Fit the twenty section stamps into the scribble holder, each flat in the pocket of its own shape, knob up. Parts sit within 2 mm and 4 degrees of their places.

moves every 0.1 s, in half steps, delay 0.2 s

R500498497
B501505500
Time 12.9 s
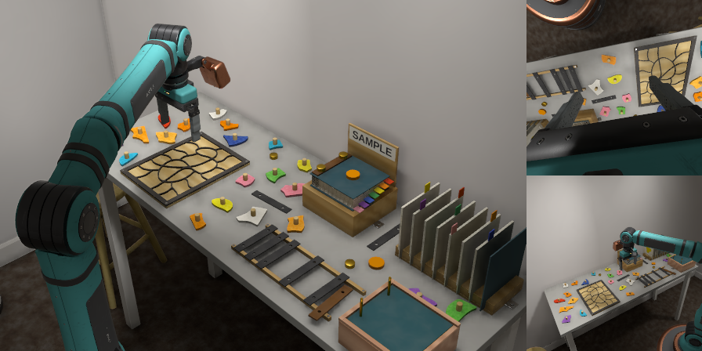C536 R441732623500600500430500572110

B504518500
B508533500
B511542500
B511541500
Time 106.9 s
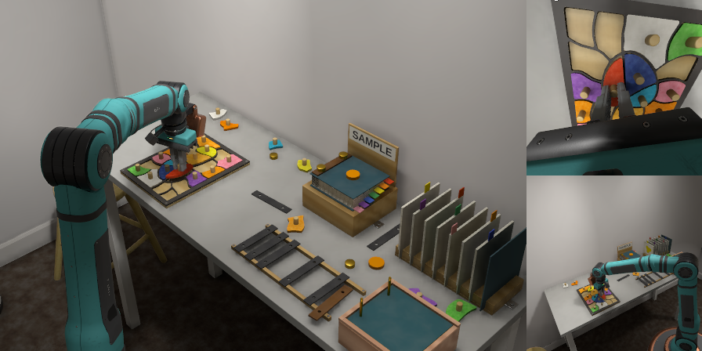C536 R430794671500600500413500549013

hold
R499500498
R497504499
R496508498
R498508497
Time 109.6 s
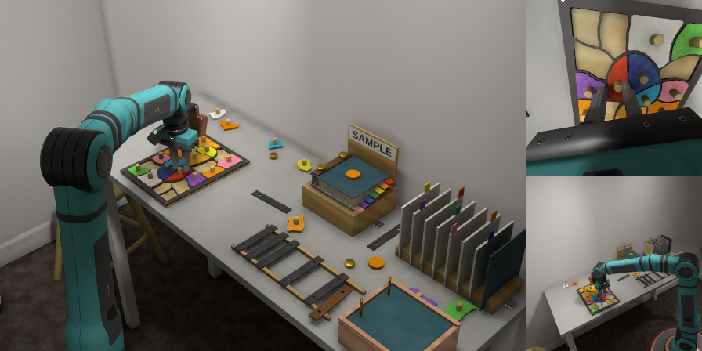C536 R434791668500600500412500547027

R637492400500438500500
R639496398499434498500
R640498398500434498500
R640498398500434498500
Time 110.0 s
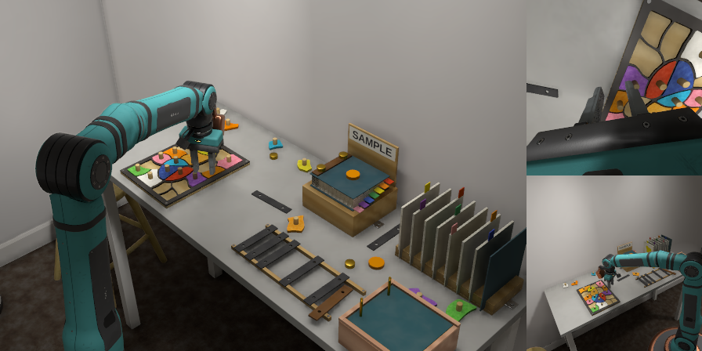C536 R454788653499600500402499519037

R641498398500434498500
R642498397500432498500
R640498397500432498500
R640500398498434498500
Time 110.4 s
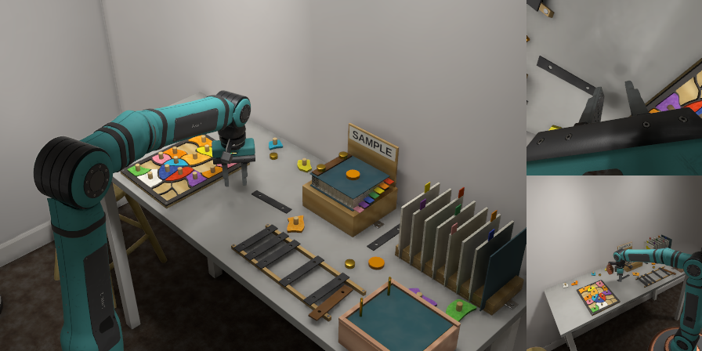C536 R480788635499600501402500478037

R636500401499438497500
R624506410498446499500
R604512425498460499500
R576520444498476499500
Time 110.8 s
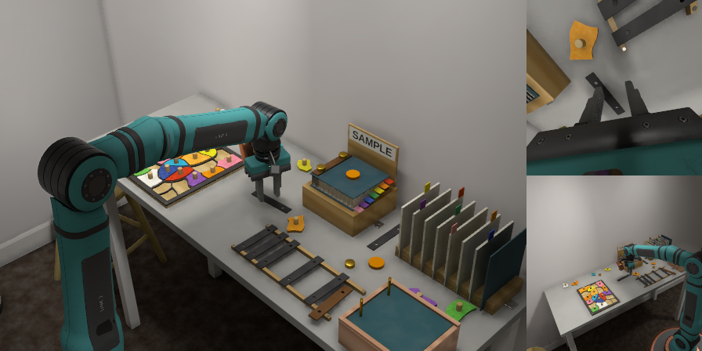C536 R499788622500600501414500449037

R544524467
R519522485
R505514494
hold
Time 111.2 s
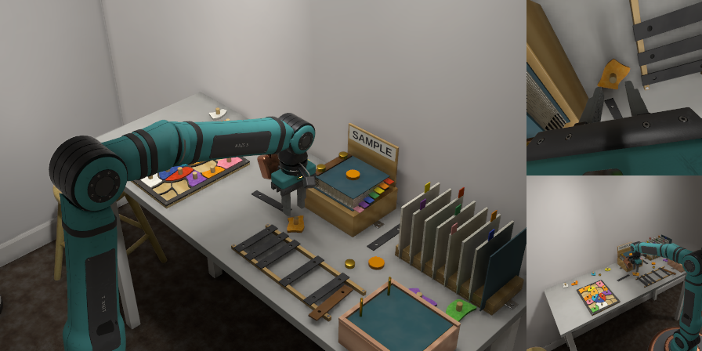C536 R511791613499600500422500437037

hold
hold
hold
hold
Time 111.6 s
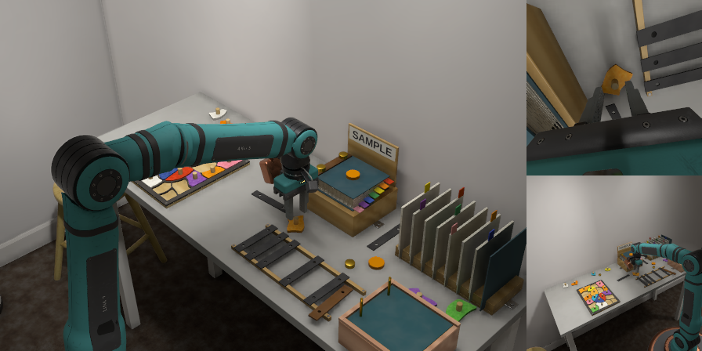C536 R511793613500600500422500437037

hold
R497498500
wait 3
R497512500
R496524502500498500494
R496534502
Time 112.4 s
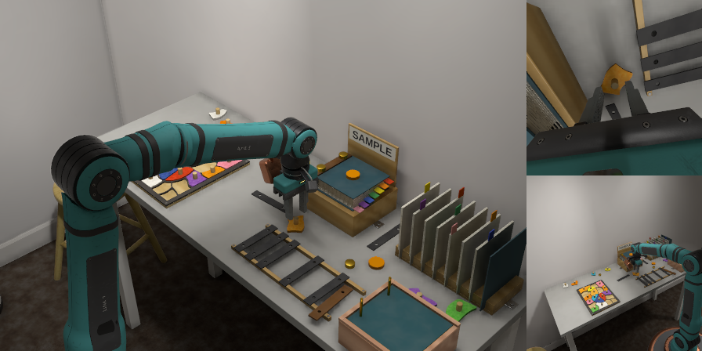C536 R511793613500600500422500437037

R497532500
R498522499
R498512499501500498470
hold
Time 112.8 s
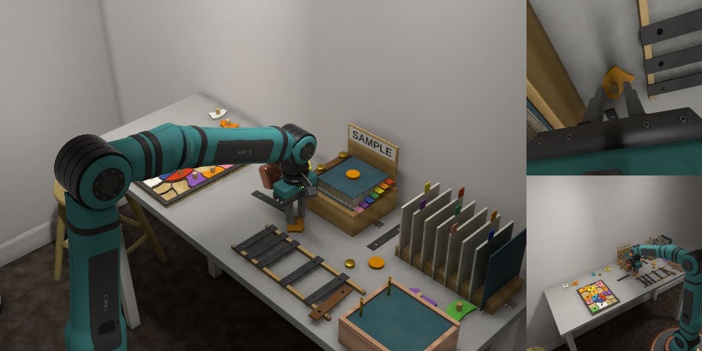C536 R511798613500600500423500437031

R498498499
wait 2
R497482500
R492464504500502500500
R470440514500516500500
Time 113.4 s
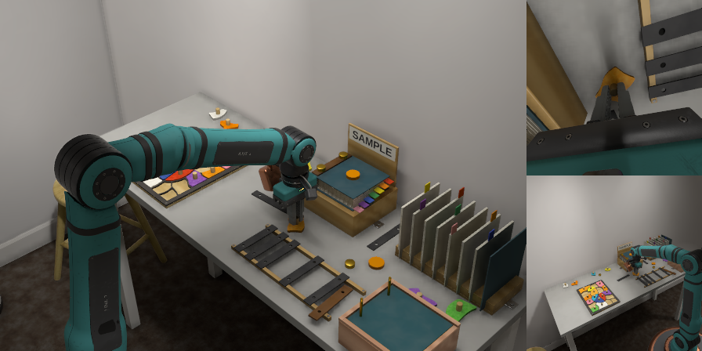C536 R511799613500600500423500437013

R446428528500532500500
R425438540500556500500
R413458547500576500500
R409478548502590501500
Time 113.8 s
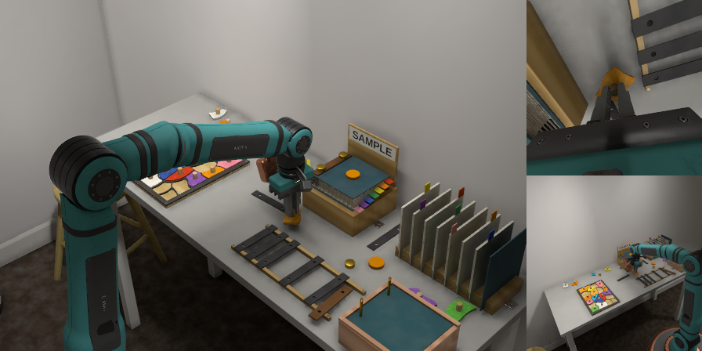C536 R506790616500600500416500445013

R405488549502596501500
R406494549502598501500
R405496549500598500500
R405494550500598500500
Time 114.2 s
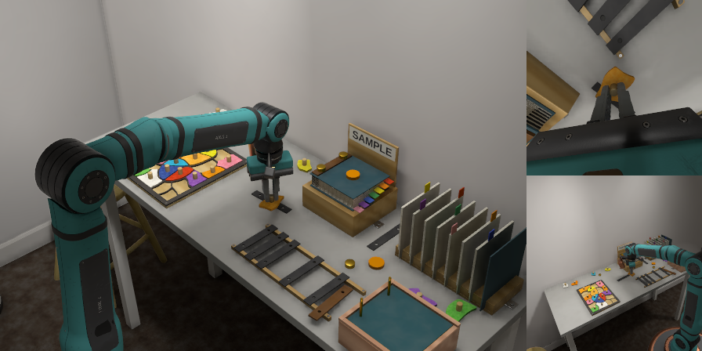C536 R490786625500600500400500498013

R405494549500598502500
R406494551502598501500
R405496549503598501500
R406496549500598500500
